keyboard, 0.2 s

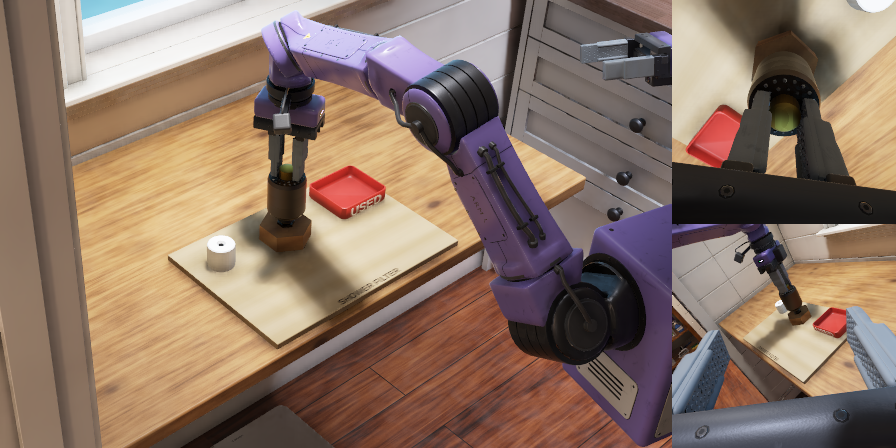R 445 806 1513, -98 10 -14, -11 26 96, 94. L -23 950 1402, 0 100 0, -96 0 28, 24. Base. Camera 1095, 3 60 80, 100 -5 0

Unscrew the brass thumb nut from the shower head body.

L> q24 x11
